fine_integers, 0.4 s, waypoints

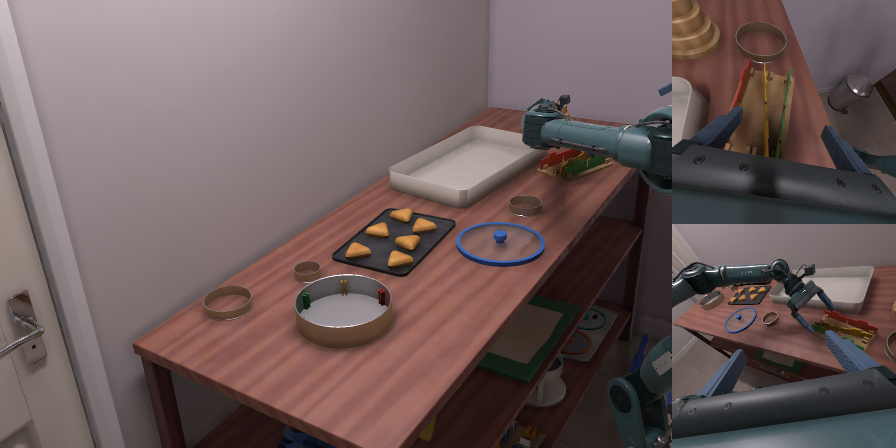R 444 -132 270, 32 83 -45, 91 -40 -9, 110. L 625 16 92, 17 -71 -68, -98 -22 -1, 110. Base. Camera -1022 1268 864, 86 -26 -44, -33 -94 -7
44435,-13209,26966,-19126,-11682,-10941,11000,62476,1639,9169,19498,-15679,8585,11000,0,0,0

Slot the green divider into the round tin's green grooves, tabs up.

44444,-13208,26934,-19130,-11683,-10936,11000,62124,2295,8804,19502,-15576,8538,7000,18,-8,-9
